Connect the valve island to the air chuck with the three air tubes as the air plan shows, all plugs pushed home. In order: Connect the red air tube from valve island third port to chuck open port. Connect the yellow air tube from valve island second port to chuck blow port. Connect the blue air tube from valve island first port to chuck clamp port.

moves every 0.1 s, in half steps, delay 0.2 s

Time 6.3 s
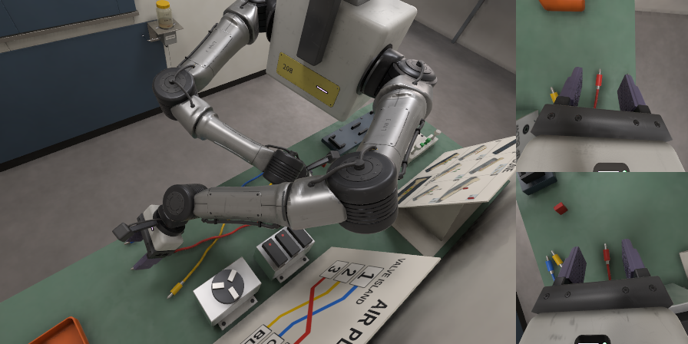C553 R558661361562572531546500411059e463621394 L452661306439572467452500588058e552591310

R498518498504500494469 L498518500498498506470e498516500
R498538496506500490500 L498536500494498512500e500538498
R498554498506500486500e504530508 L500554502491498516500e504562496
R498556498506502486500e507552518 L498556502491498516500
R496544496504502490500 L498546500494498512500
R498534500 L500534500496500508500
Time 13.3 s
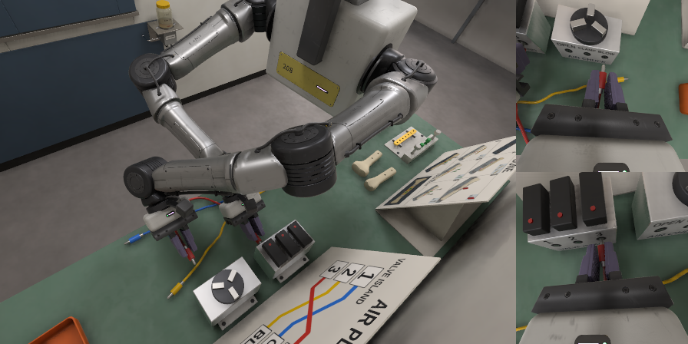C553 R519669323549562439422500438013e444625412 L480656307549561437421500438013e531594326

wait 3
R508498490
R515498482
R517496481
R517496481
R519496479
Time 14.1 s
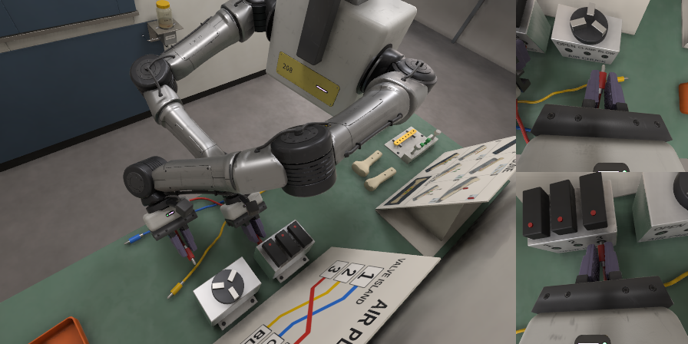C553 R520669322549563439422500438013e446625410 L480656307549561437421500438013e531594326

R519496479
R519496479
R519496477
hold
hold
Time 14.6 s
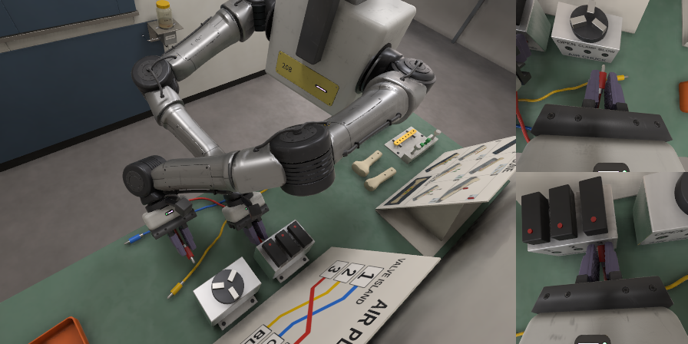C553 R521669321548564440422500438013e447625409 L479656308549561437421500438013e531594326

hold
hold
R512496486
R506498492
R506498494496498498500
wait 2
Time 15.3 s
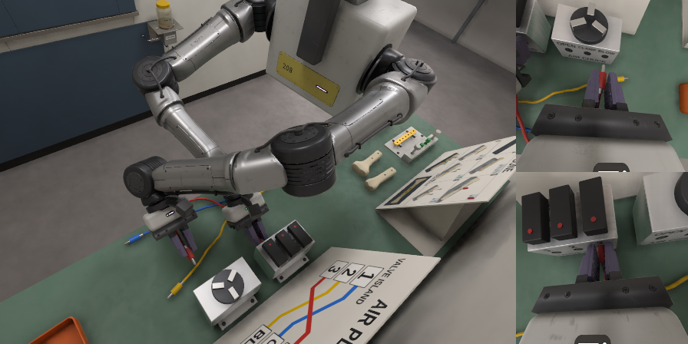C553 R521669321549563439422500438013e446625410 L480656307549561437421500438013e531594326

hold
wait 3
R502500498500500500500
hold
hold
hold
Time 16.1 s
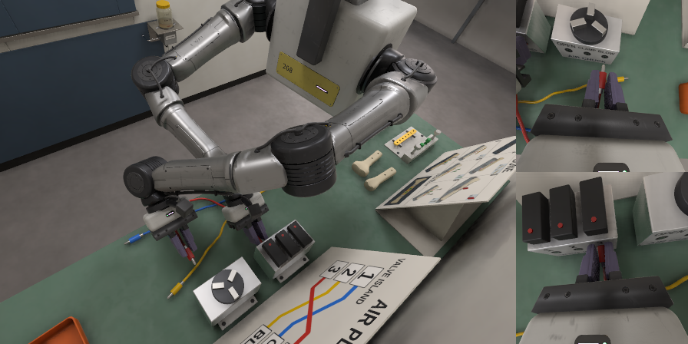C553 R521669321548563440422500438013e446625410 L480656307549561437421500438013e531594326

R500500500500500500500
hold
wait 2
R500500500500500500514
hold
hold
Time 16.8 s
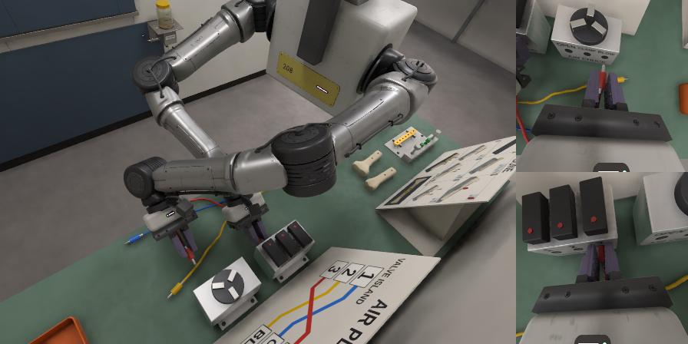C553 R521669321548563440422500438013e446625410 L480656307549561437421500438013e531594326

hold
hold
R500484502498500498500
R500458506498498498500
R509448518498490500500
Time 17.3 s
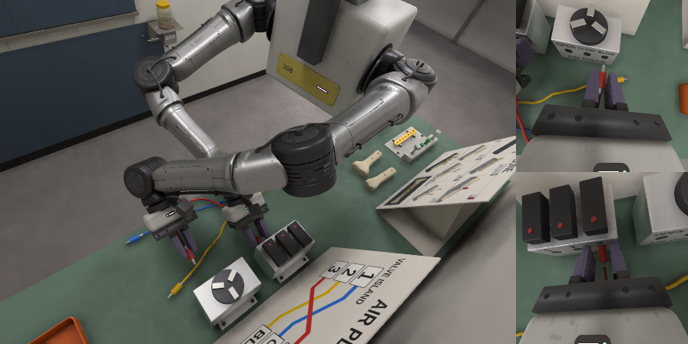C553 R521668321549563439422500438027e446625410 L480656306549561437421500438013e531594326

R525454533500476502504
R541476545502466502500
R548492548502460500506
R550504550502460500500 L502502502
R548506550502460502503 L504504504
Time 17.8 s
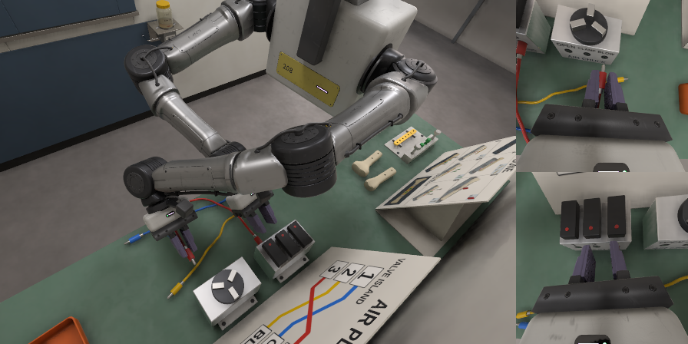C553 R528659330560563451437500422033e443616410 L480656306549561437421500438013e531594326

R544506553502460504500 L508506504
R542506555502458502500 L510506504
R538506555502458502500 L512508506
R534506555502460502505 L514510508
R530506555500460502500 L518512511
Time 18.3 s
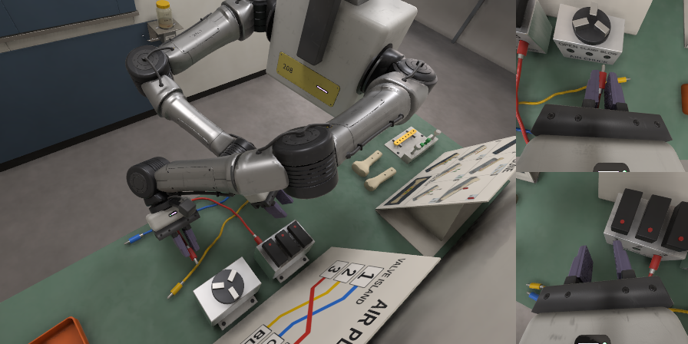C553 R538660342571565474466500406036e445619408 L482657307549560437421500438013e532594325

R526506555500460502500 L520514511
R524506555500460502500 L520516513
R522506555500458504505e510504490 L520516513
R518506555500458504500 L522516513
R514506554500460504500 L522516513
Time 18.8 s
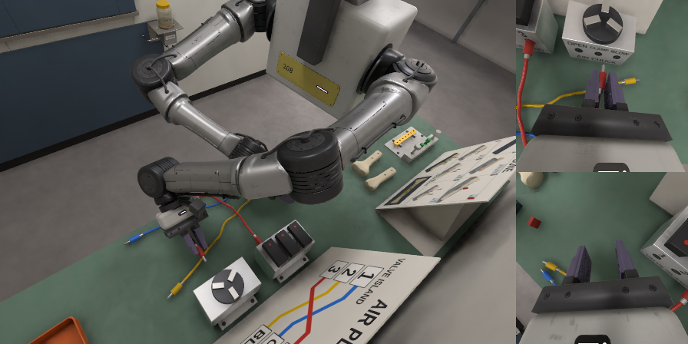C553 R545662356575567500501499400045e448623407 L486661310549560437421500438013e534595323

R510506554500460502500 L522516513
R508506554500460502505 L520516513
R506506550500460502500 L520514511
R502506548500460504500 L520512507
R499506546500460504500 L518512503
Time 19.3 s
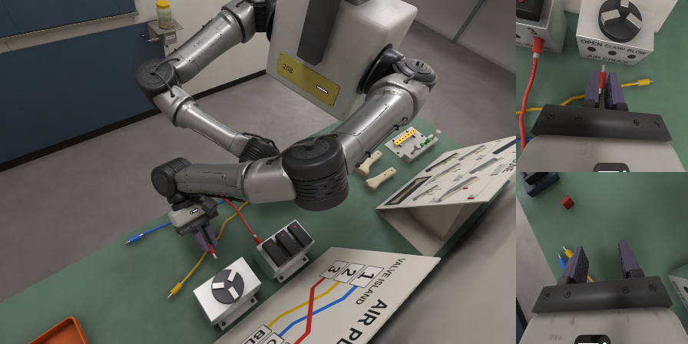C553 R548663372567569528540499408051e450624405 L492665314549561437421500438013e537596321

R497506546500460502505 L516512501
R495506544498460502500 L514510500
R493506542498460502500 L514508498
R493504538498460502500 L510506496
R491506532500464502500e515490484 L508504496
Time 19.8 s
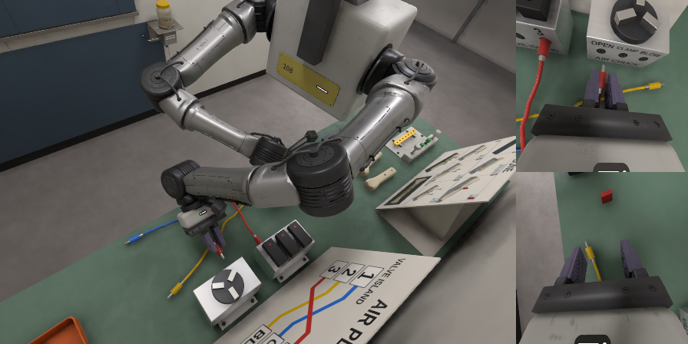C553 R547665383551571549570499428056e453624402 L496668314549561437421500438013e539597319

R491504524500472502500 L506502496
R494502514498482502503 L504502498
R498502508498490502500
R500502504500496500500
R500500502
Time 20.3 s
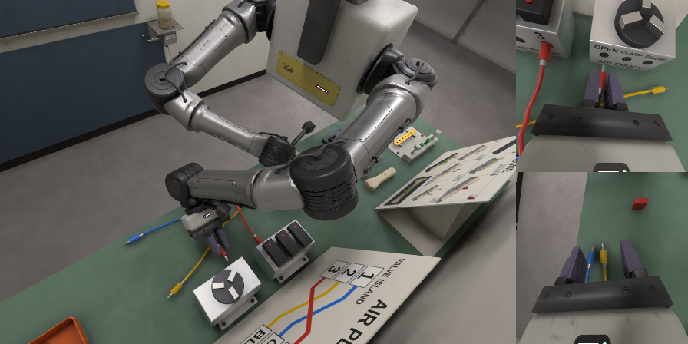C553 R545666389539572558583499445056e456622400 L498669314549561437421500438013e540597318

hold
hold
hold
L502500500
hold
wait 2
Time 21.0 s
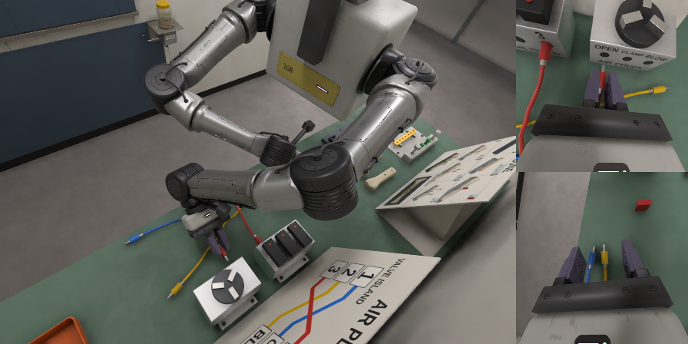C553 R545666389538572558584500446059e456623400 L498669314549561437421500438013e540597318

L506498490502496500500
L513498482502494500500
L513498480
R500500500 L511500484500498500500
L508500490
L508500492
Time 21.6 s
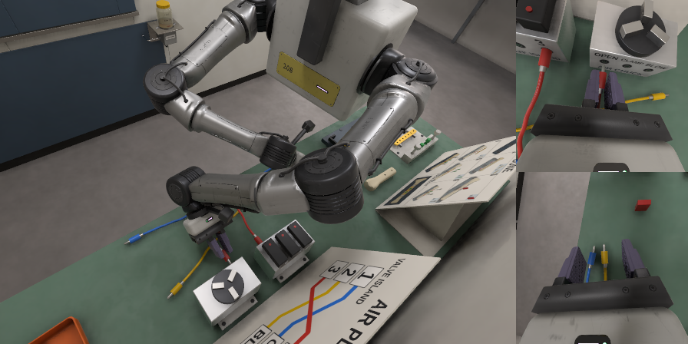C553 R545666389538572558584500446059e456623400 L500668310551561439423500436013e543597316

L506500494
hold
hold
L506498490
L513498484
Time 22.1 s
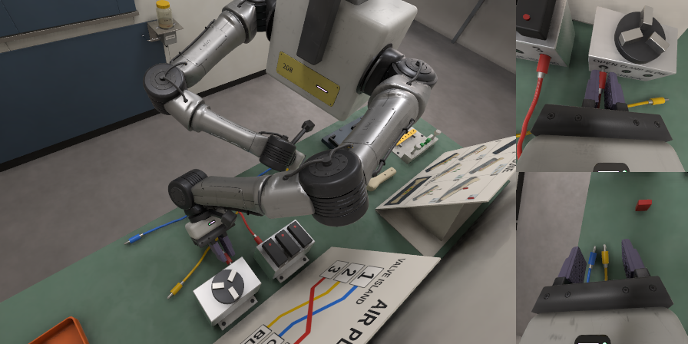C553 R545666389538572558584500446059e456623400 L501668309551561439423500436013e544597315

L515496482
L515496482
L515498480
L517498479
L517498479
